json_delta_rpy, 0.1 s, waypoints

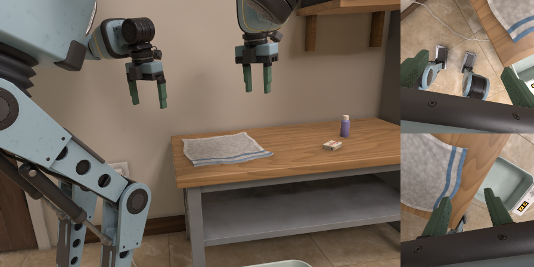R 438 -321 686, 7 -2 -100, -9 -100 1, 50. L 277 -36 654, 7 2 -100, 1 -100 -2, 110. Camera -341 -722 822, 75 60 -29, 61 -79 -6

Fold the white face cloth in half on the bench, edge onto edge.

{"right": {"position": {"x": 0.7, "y": 95.0, "z": -11.8}, "rotation": {"roll": -0.3, "pitch": -4.4, "yaw": -5.3}, "grip": 0.29}, "left": {"position": {"x": -29.3, "y": -1.5, "z": -21.9}, "rotation": {"roll": 1.0, "pitch": -5.6, "yaw": 0.8}}}
